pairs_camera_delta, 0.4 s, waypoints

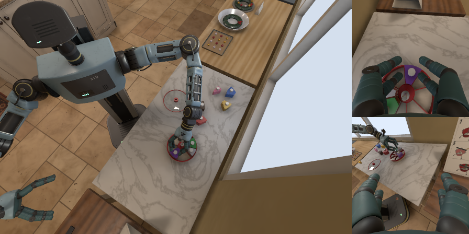R -461 292 574, 82 4 57, 2 100 -9, 112, tips 19 -66 131, 19 66 131, -19 66 131, -19 -66 131. L 5 169 815, -33 86 38, -89 -42 16, 31, tips 19 24 131, 19 -24 131, -19 -23 131, -19 23 131. Base. Camera 946, 1 -39 -92

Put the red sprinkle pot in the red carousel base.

R: position x=+0 y=-1 z=+0 rotation rx=-0.1 ry=+0.0 rz=+0.0 | L: position x=+54 y=-71 z=+1 rotation rx=+2.1 ry=-11.2 rz=-27.2 grip=-1 thumb thumb_x=+0 thumb_y=+0 thumb_z=+0 index index_x=+0 index_y=+1 index_z=+0 middle middle_x=+0 middle_y=+0 middle_z=+0 ring ring_x=+0 ring_y=+0 ring_z=+0 | base forward=+0 left=+0 turn_left=+0.0
